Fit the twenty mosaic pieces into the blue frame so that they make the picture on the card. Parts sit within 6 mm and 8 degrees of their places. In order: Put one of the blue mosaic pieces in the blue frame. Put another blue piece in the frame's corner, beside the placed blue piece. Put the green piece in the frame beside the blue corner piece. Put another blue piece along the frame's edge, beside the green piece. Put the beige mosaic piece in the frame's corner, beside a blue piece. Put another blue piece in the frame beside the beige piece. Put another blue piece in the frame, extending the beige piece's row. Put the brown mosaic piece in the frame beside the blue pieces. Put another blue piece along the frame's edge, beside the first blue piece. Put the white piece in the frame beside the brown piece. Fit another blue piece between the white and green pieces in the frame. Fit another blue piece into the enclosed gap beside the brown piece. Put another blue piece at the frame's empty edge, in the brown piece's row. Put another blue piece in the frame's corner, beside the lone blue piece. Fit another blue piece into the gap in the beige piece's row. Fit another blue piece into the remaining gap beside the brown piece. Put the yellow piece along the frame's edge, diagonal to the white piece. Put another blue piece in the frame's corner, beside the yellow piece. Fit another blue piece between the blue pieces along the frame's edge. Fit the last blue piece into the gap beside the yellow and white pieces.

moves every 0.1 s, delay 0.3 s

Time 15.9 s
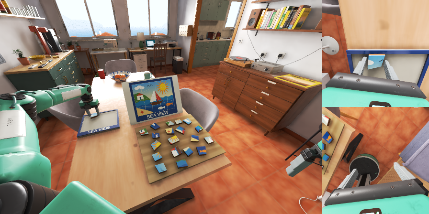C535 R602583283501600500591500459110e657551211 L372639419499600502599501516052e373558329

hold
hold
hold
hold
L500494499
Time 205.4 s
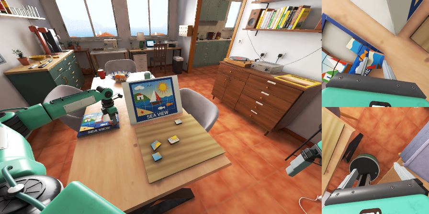C535 R602583284500600500591500459110e657551212 L418632395501600500566499424044e365571319

L485500514501510500500
L494500506500505501500
L499499501
hold
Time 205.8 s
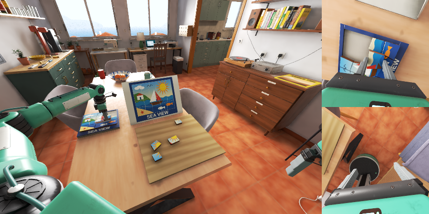C535 R602583283501600500591500459110e657551211 L402633407501600501540500408044e367572320

hold
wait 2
L502498499
hold
L502498498
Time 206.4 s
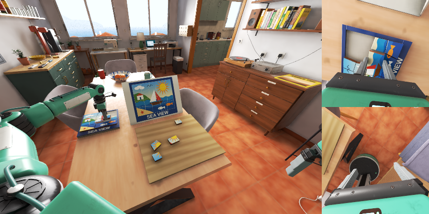C535 R602583283501600500591500459110e657551211 L401634408500600500538500408044e367573321

L501498498
hold
hold
hold
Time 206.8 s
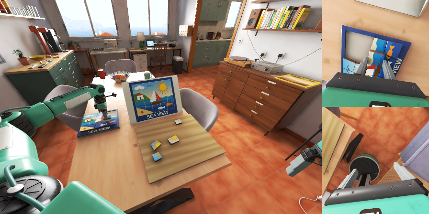C535 R602583283500600500591500459110e657551211 L402633408500600500538500408044e367573321

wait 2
L500499499
L499500499501500499500
L498502500
L498503499
L500503499
L501503499
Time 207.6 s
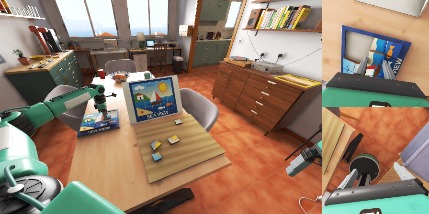C535 R602583283500600500591500459110e657551211 L401634408501600501538501408044e367572321

L501503499
L500503499
L500503499
L500503499
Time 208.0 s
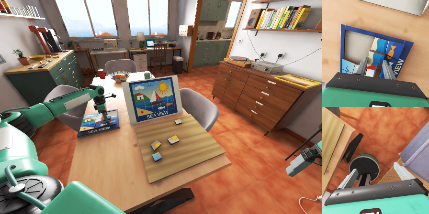C535 R602583283500600500591500459110e657551211 L401636408501600501538501408044e367573321

L501503499
L501503499
L500502499
L500498499
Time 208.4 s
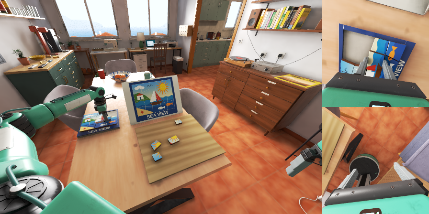C535 R602583283500600500591500459110e657551211 L401638408501600501538501408044e367574321

hold
hold
hold
hold
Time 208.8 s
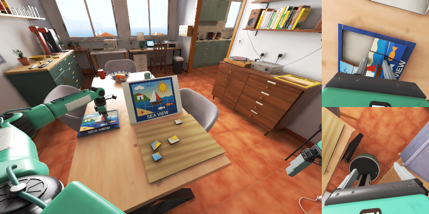C535 R602583283500600500591500459110e657551212 L401638408501600501538501408044e367574321

hold
L500499499500500500510
L500499499500501500507
hold
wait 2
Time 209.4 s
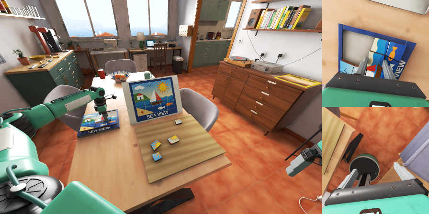C535 R602583283500600500591500459110e657551212 L401638408501600501538501408044e367574321

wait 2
L501495499
L501491499
L501487497501499500500
L505485493
L516485483500497500500
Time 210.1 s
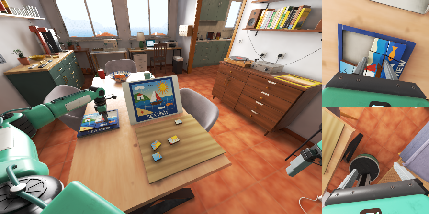C535 R602583283500600500591500459110e657551212 L401638408501600501537500407051e367574321

L528488472500495500500
L540493462500494500500
L548496456499493500500
L553498456499493500500
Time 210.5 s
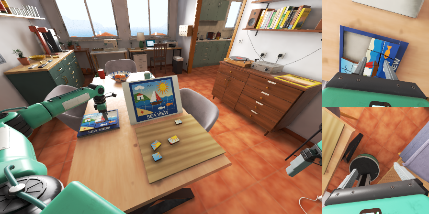C535 R602583283501600500591499459110e657551212 L404632405501600501540501408051e365572319

L554499458499493500500
L556501459499492500500
L558501461499492500500e514510517
L560502464500492500500e521514523
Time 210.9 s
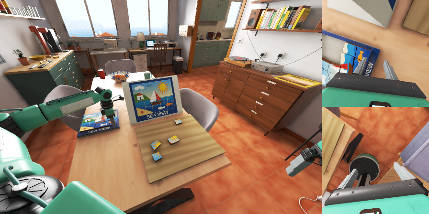C535 R602583284500600500591500459110e657551212 L424631388500600501549501413051e363570316

L561502467500492499500
L562504469499493499500
L563504471499493500500
L562504475500492500500
